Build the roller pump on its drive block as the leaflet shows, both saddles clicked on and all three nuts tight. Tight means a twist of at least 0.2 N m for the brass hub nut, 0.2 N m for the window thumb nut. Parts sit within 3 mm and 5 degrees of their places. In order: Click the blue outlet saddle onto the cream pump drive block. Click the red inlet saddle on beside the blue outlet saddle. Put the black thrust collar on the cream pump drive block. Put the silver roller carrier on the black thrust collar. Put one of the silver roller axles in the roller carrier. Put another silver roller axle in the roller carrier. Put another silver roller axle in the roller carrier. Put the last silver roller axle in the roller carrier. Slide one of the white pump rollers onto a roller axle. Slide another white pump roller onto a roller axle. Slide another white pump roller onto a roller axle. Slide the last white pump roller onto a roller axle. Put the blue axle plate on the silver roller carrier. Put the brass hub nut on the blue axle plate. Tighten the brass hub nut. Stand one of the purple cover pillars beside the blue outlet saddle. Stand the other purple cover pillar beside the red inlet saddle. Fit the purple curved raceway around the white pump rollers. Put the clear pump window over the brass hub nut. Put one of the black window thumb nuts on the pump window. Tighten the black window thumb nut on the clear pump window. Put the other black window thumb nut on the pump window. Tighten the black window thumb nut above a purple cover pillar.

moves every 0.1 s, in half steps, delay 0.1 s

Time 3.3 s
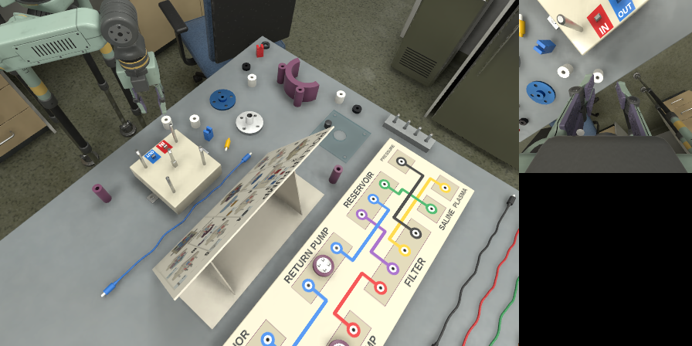C561 R437667394500600500402500479034e348621380

R559502491500536500500e554494499
R556500490497536499500e556502499
R557500492497536499500e559516495
R557500492499536498500e554510499
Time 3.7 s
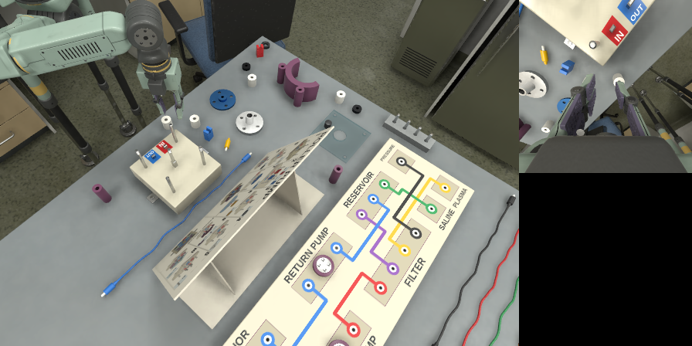C561 R450667392500600500400500506033e360622379

R557500492500536500500
R555500492500536500500
R557502492499536498500
R553504491499532498500
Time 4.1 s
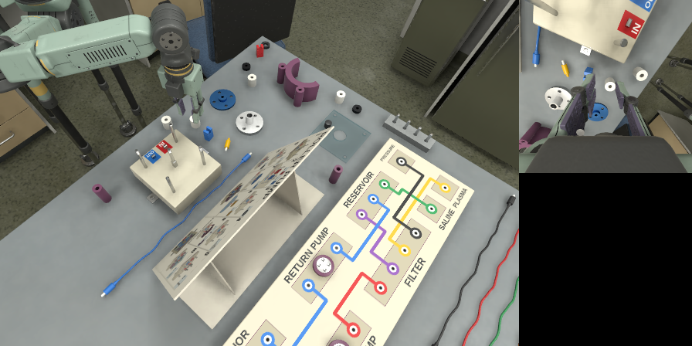C561 R462667390499600500406499533033e373622380

R544508492499528498500
R530512494499520498500
R516516498499510498500
R506512498
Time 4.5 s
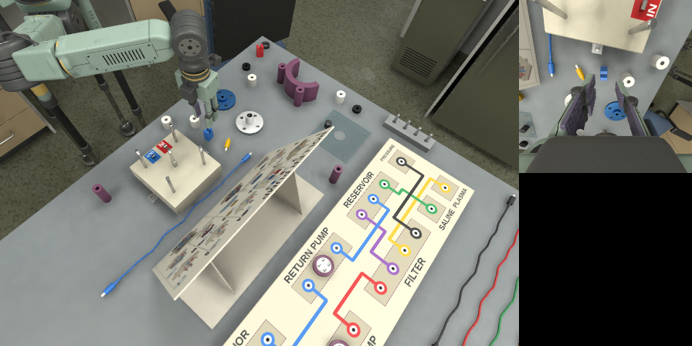C561 R470669388500600500413500549033e381622382

R500504500500500500500
hold
hold
hold
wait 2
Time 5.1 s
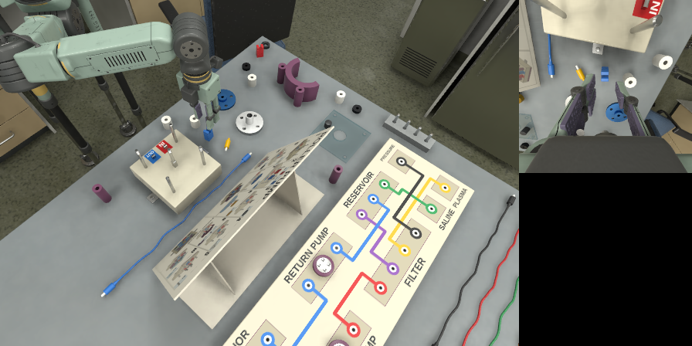C561 R470670388500600500413500550033e381623382

R501518497
R501538497
R500556496
R498562496
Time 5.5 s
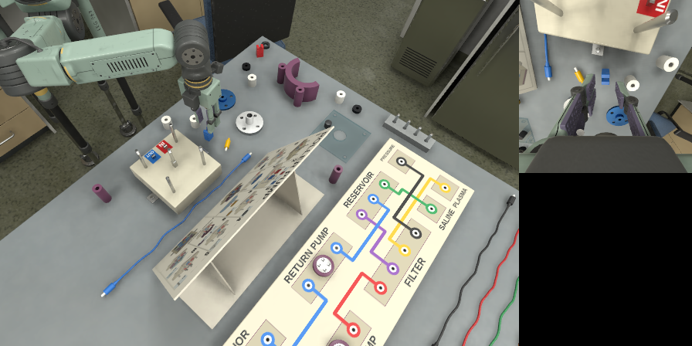C561 R471676388500600500413500550033e381624381

R499552498
R498536501
R500518500
hold
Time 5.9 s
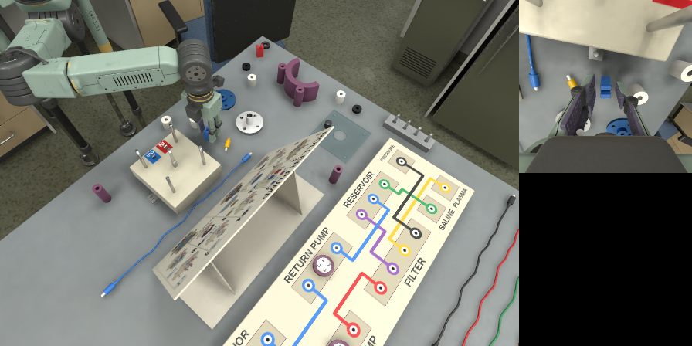C561 R470686388500600500413500550033e381629379

hold
R501498502500500500467
hold
R500500500
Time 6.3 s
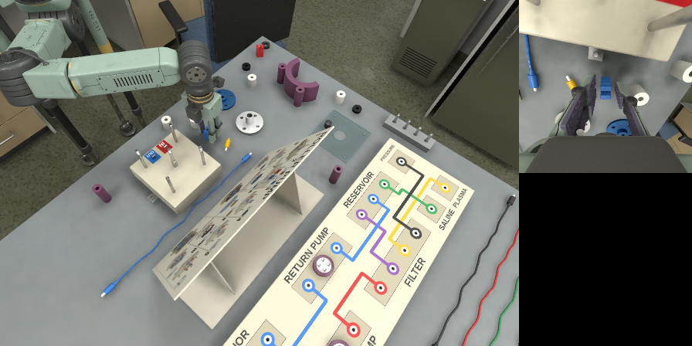C561 R470686388500600500413500550029e381629379

hold
hold
hold
hold
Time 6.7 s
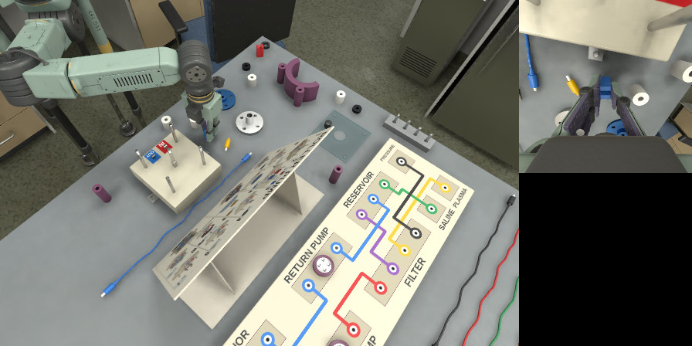C561 R470686388500600500413500550015e381629379

hold
hold
hold
R500484500
R500464500
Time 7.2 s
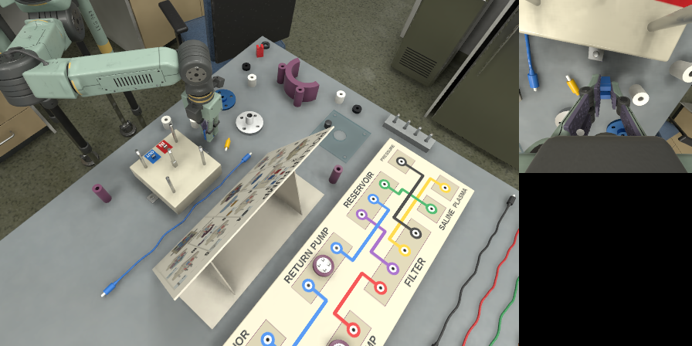C561 R470686388500600500413500550015e381629379

R497434499
R494412496500502500500
R486400488
R476404479500504500500
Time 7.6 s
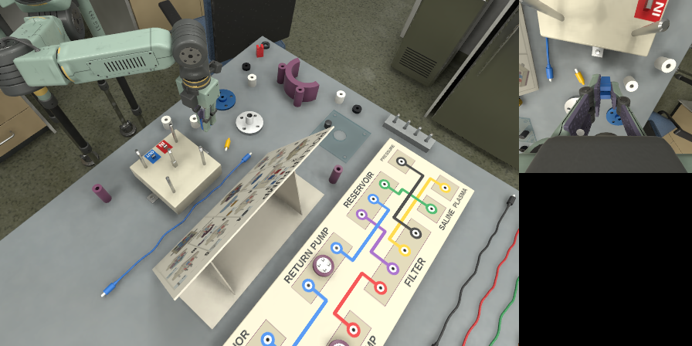C561 R469670387500600500414500551015e380624381

R464414471500506500500
R452420463500508500500
R440436454499510503500
R431448444501510502500
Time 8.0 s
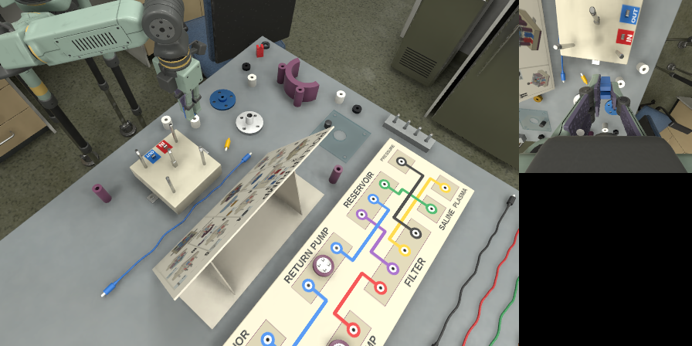C561 R461652380501600500416501555015e375616383

R428460441500512500500
R425470440500512500500
R430484445501510502500e447492502
R442498453501510502500
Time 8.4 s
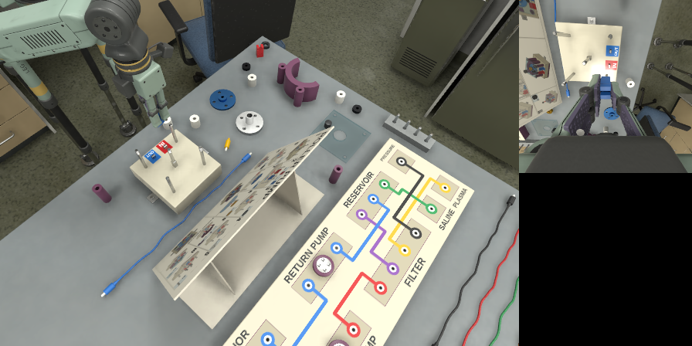C561 R445644368501600500421500561015e363614383

R464510471
R483518485
R494514496498500501500
hold
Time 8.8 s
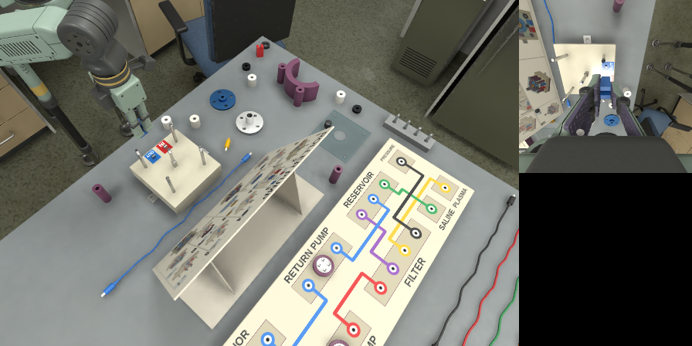C561 R439646362500600501423500564015e356614383

R500500500
hold
hold
hold
hold
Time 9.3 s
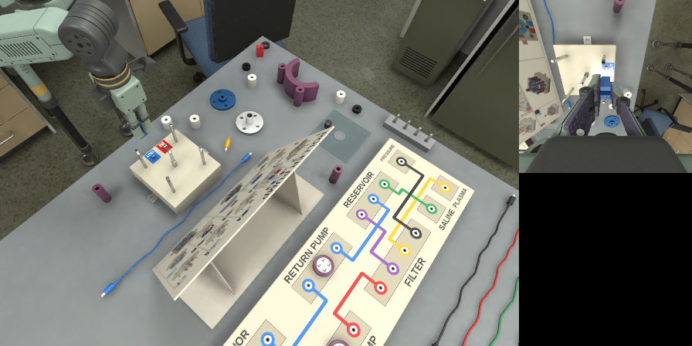C561 R438647362500600500423500564015e355614383

R501520502
R499544503
R499570503
R501578502
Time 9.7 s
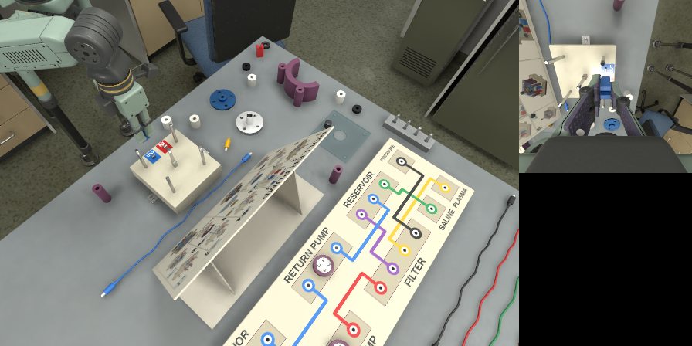C561 R438651363500600500423500564015e354616382

R501566502
R500544500
R500520500
hold
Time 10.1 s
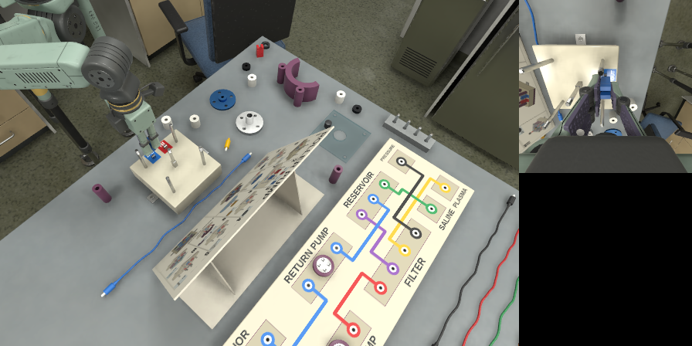C561 R438665363500600500423500564015e352622379

hold
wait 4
R498512501
R498522501
R499526498
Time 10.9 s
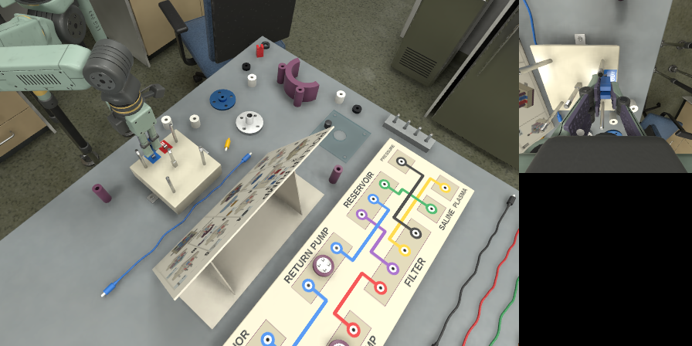C561 R438667363500600500423500564015e351622379

R499522498
R500520500
R500518500
hold
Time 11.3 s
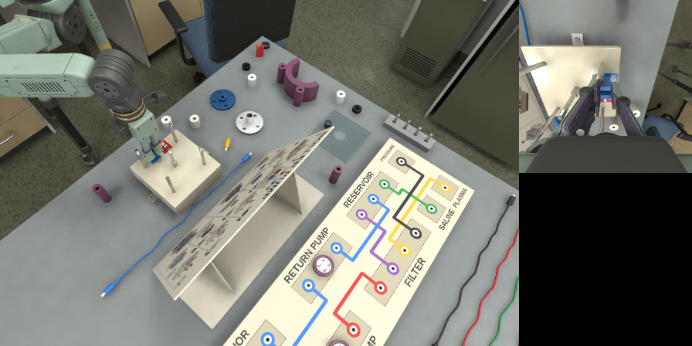C561 R438671363500600500423500564015e350625378

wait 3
R500500500
R500502500
R500508500
R500512500
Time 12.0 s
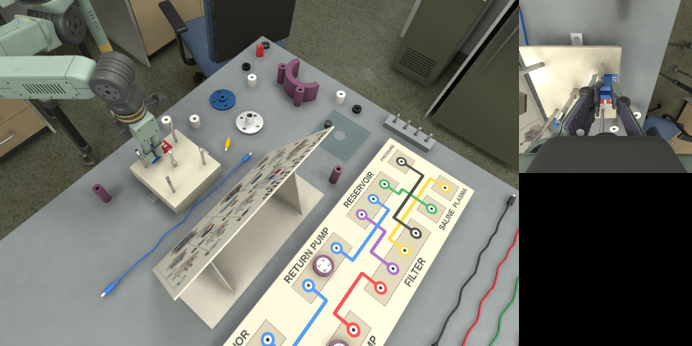C561 R438672363500600500423500564015e350625378

R500516500
R500522500
R500526500503502501500
R500530500
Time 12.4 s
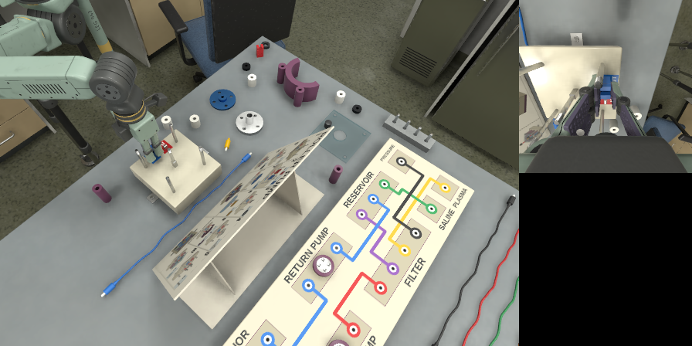C561 R438673363501600499423501564015e350626378

hold
hold
R500520500
R500512500
R500504500
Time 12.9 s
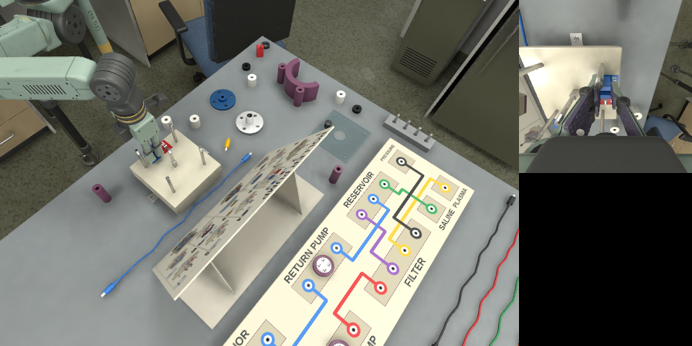C561 R438673363500600500424501565015e350626378

R500498500
R500496500
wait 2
R500498500
R500500500500500500510
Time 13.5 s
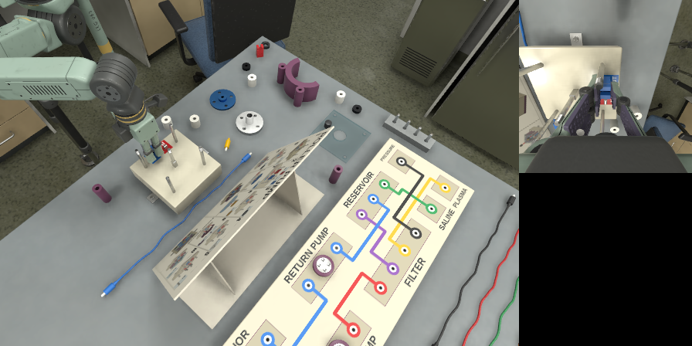C561 R438673363500600500424500565015e350626378

R500500500500500500508
hold
hold
hold
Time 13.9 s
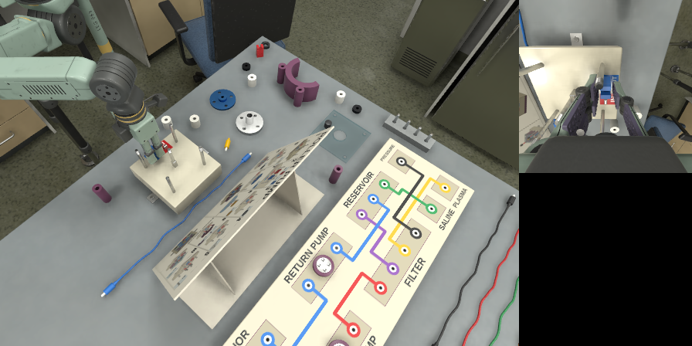C561 R438673363500600500424500565023e350626378

hold
R498480501
R500458500
R500426500
R505410507
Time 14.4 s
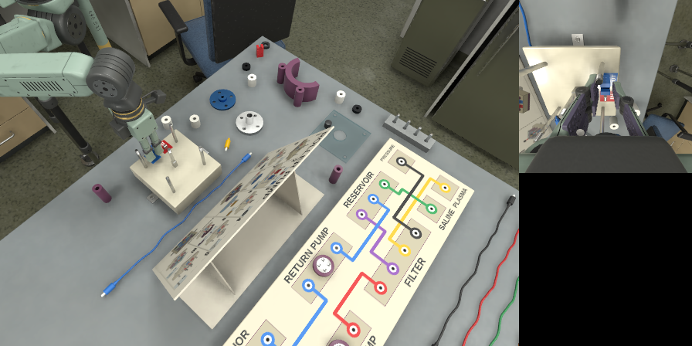C561 R438669363500600500424500565023e351624378

R522426537501506502500
R542464569501512502511
R554494588500514500500e545496499
R557506591500516500500e549504497
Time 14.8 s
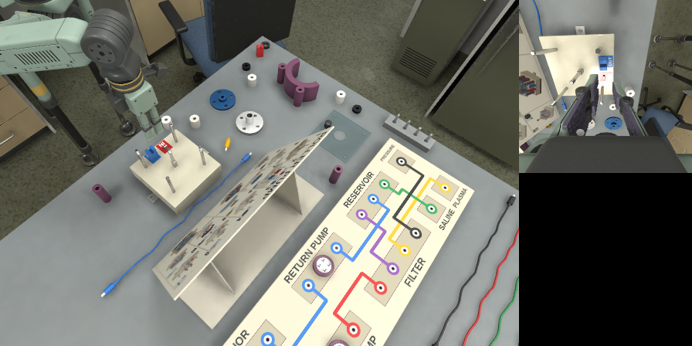C561 R443655370500600500427500568023e356616382

R558512593500516500500e555502501
R559512597500516500500e565512499
R559512595502516499500e565512501
R559514595502516499500e566498512
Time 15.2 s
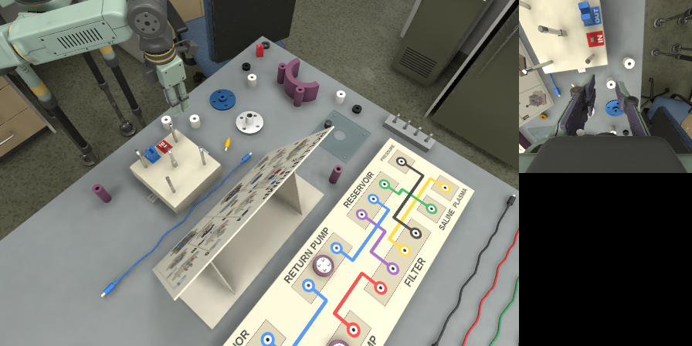C561 R455656390500600500435500576034e368618381

R557512596500516500500e573504513
R557510596500516500500e579516513
R558512593502516499500
R558512593502516499500
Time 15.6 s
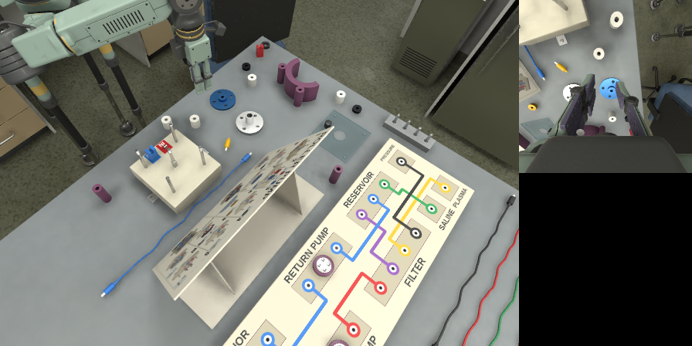C561 R468659410499600500445500583034e384619384

R558510593499516498500
R556510594499516498500e582516535
R558512593502516499500e583524537
R558514593502516499500e578512548
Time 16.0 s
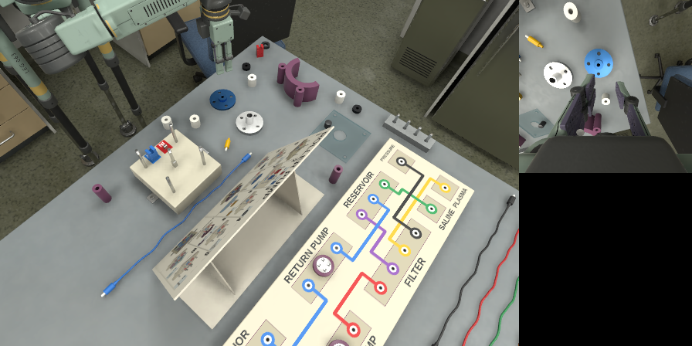C561 R480661431500600500455500589034e401619392

R558512593499516498500
R556510594499514498500
R558512593499514498500
R557518591500516500500
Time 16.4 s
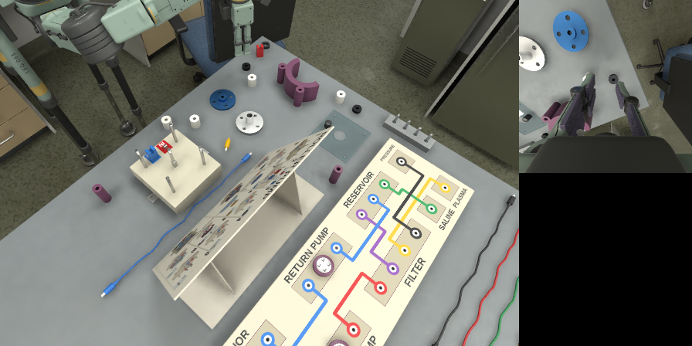C561 R492664451500600500466500594034e418621404

R551526583502514499500
R543532573501512497500
R527532545499508498500
R512528519
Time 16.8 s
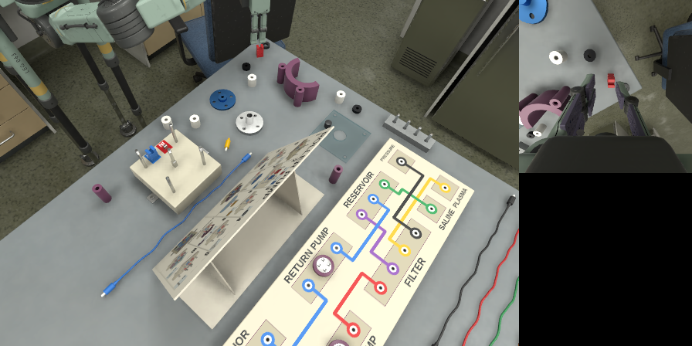C561 R503669469499600500476500597034e430623419

R506518504
hold
hold
hold
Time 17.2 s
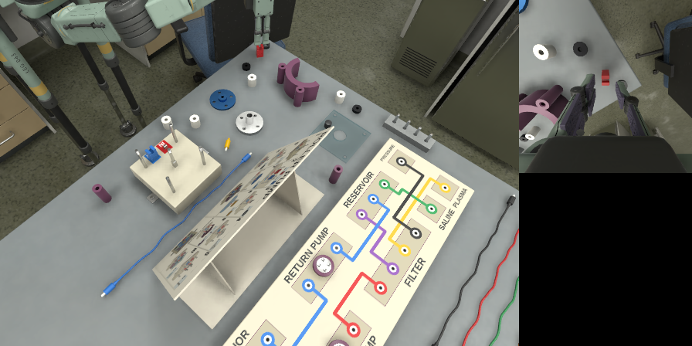C561 R505673472500600500477500597034e432625421

hold
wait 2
R500514500
R502530499502498499500
R502546499502496499500
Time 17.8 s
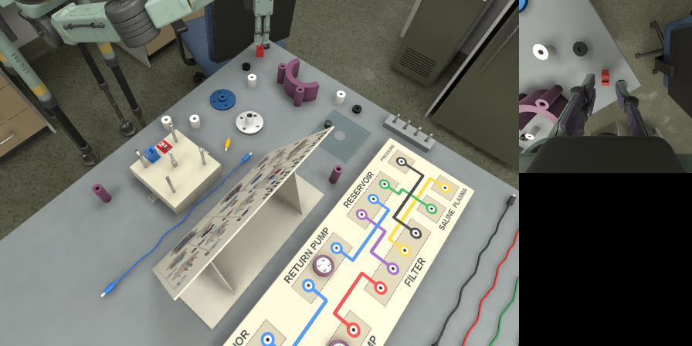C561 R505674472500600500477500597034e432625420

R502552499
R502544499
R500530500
R498514501
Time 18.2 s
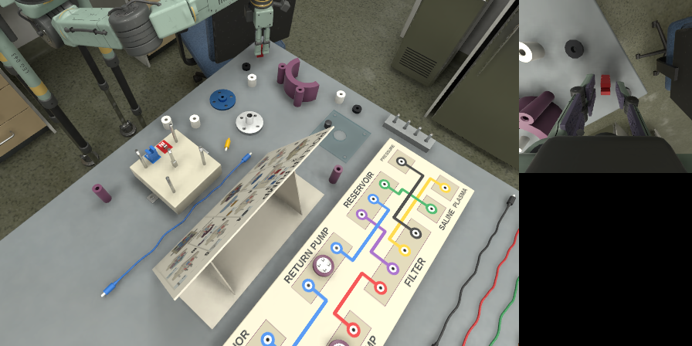C561 R506683471500600500476500597034e433630418

R500504500
hold
R500500500500500500466
hold
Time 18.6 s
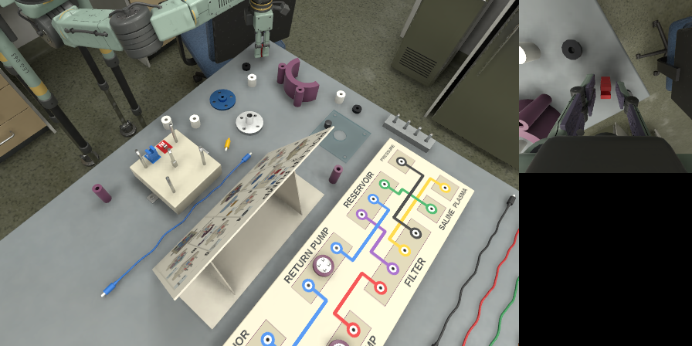C561 R506685471500600501476499597034e433630418

hold
hold
hold
hold
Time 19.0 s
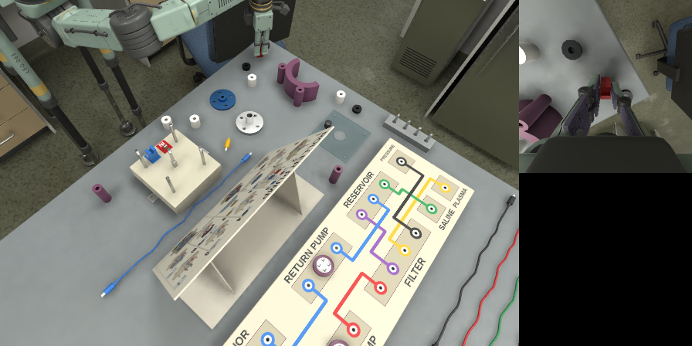C561 R506685471500600501476499597017e433630418

hold
hold
hold
hold
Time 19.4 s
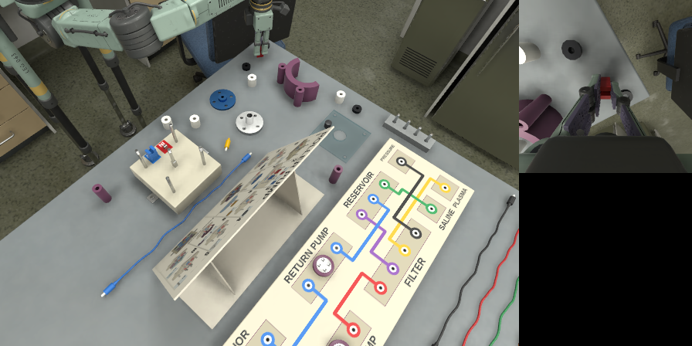C561 R506685471500600501476499597015e433630418

R500480500
R498458496
R488438481500496500500
R474432459500492500500
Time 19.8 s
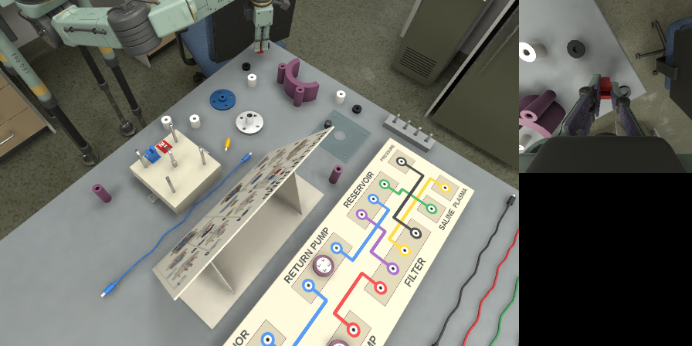C561 R505680471500600501475499597015e432628418

R461442432500488500500
R449460413499486503500
R444472406501484502500
R443474409501484502500
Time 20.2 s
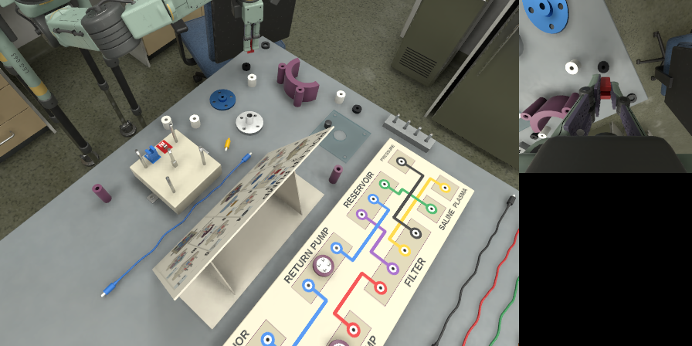C561 R496669456501600500466500594015e423623409

R445474408499484503500
R444474406498484501500
R443474404500482500500
R444474406501482502500
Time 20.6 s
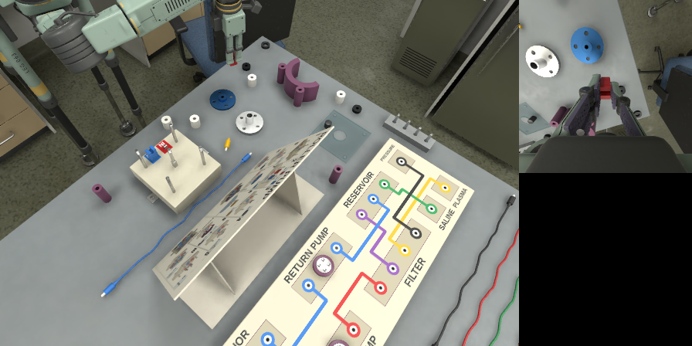C561 R484663436501600500455500589015e408621395

R445474408501484502500
R445472408499484503500
R444472406499484503500
R444474406500484500500
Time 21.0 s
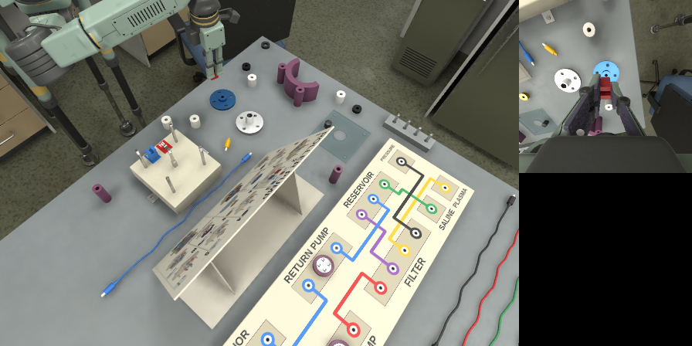C561 R472657416500600501444500583015e393621386

R444474406500484500500
R445474408498484501500
R444472406498484501500
R444472406501484502500
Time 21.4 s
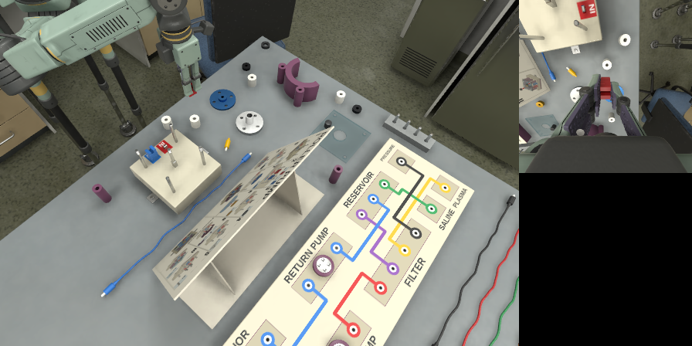C561 R462652399501600501436500577015e379623381

R444474406501484502500e448494495
R447482409498484501500e446484501
R453508422498486501500e453498496
R463540437498488501500
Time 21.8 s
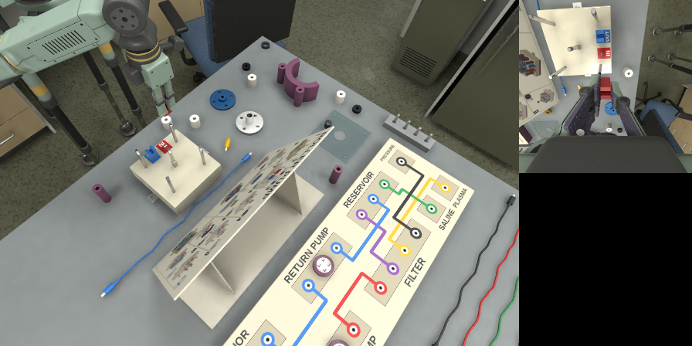C561 R448647376500600501426499568015e367622379

R480570463
R493582488500498500500e473530487
R500568500e477508497
R500542500e483500501
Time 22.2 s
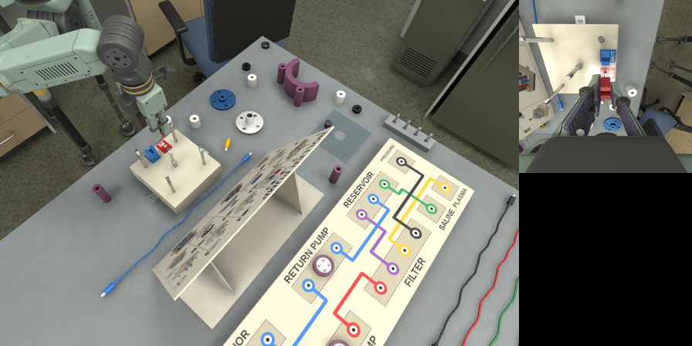C561 R444659370500600501424499565015e360628376

R500518500e494500500
hold
hold
R500500500
hold
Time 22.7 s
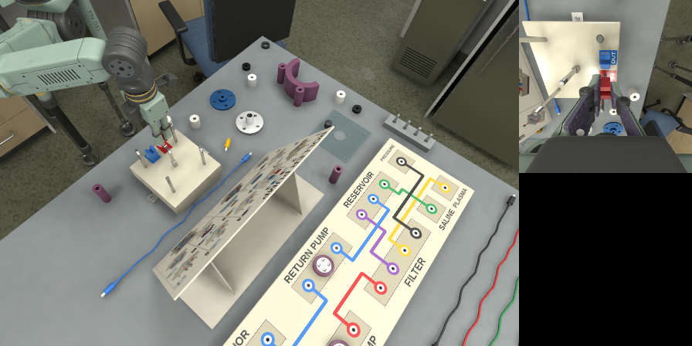C561 R444665370500600501424499565015e358628376

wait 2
R500512500
R501522502
R500526500
R500524500
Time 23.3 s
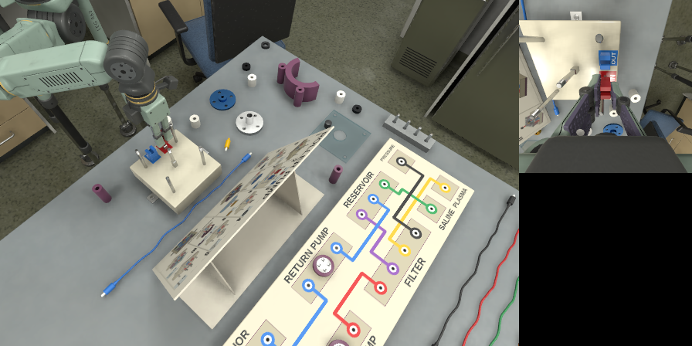C561 R444667370500600501424499565015e357629376

R500522500
R500518500
hold
R500502500
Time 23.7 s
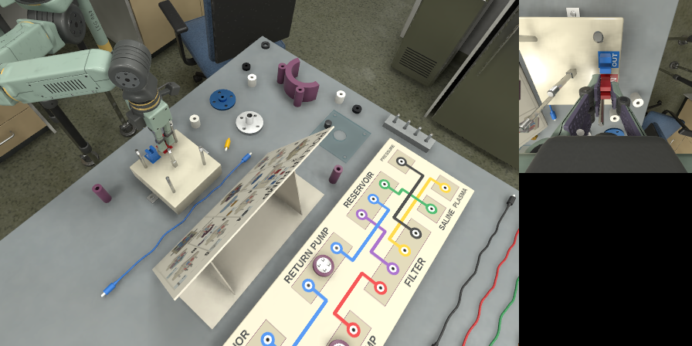C561 R445672370500600501424499565015e357631375

hold
hold
R500504500
R500510500
R500514500
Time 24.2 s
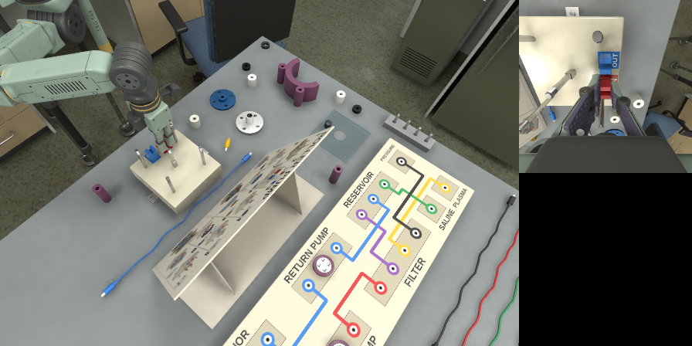C561 R445673370500600501424499565015e357631375

R500520500
R500526500
R500530500
hold
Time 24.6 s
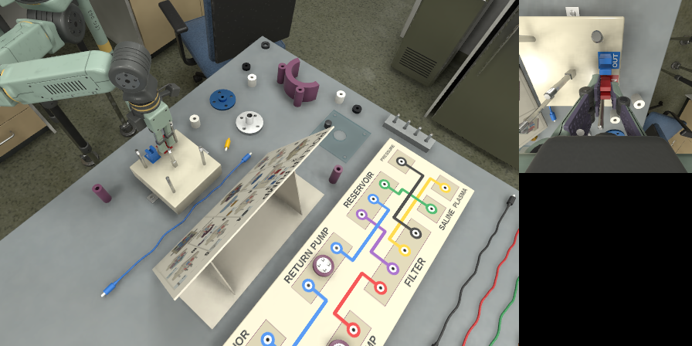C561 R445673370500600500424500565015e357632375

hold
R500520500
R500512500
R500504500
R500498500
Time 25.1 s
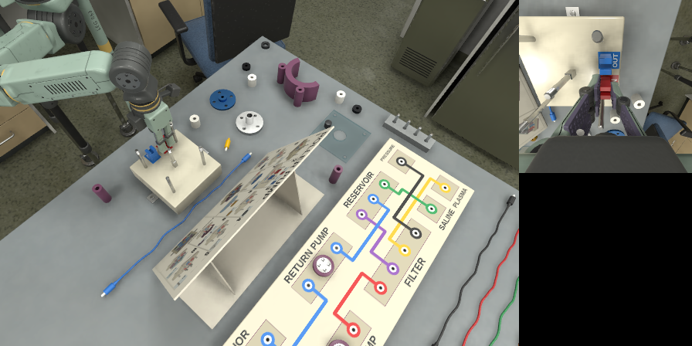C561 R445673370500600500424500565015e357632375

R498496501
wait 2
R500498500
R500500500501500502510
R500500500501500502508
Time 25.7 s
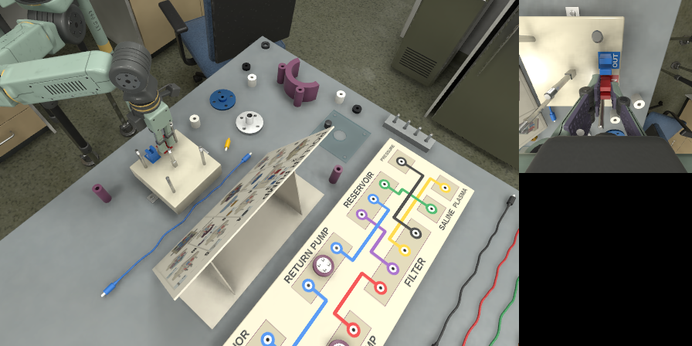C561 R445673370500600500424500565015e356632375

hold
hold
hold
hold
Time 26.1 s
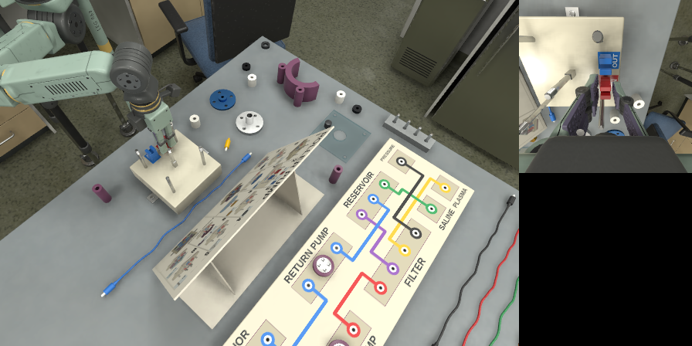C561 R445673370500600501424499565023e357631375

R500482500
R500458500
R500428500
R502408504500498500500
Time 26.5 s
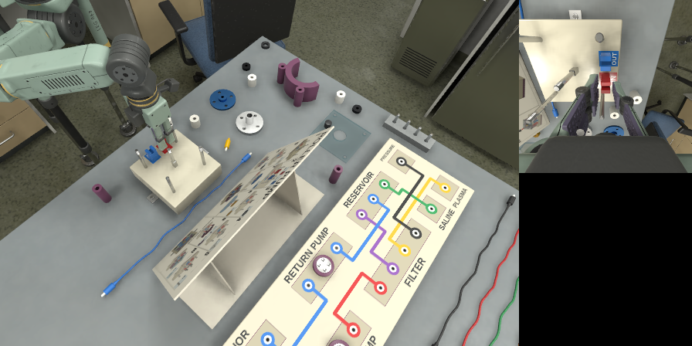C561 R445667370499600501424499565023e357629376

R511408521500492500500
R525426544500484500525
R539466568500476500500
R550504583500472500500
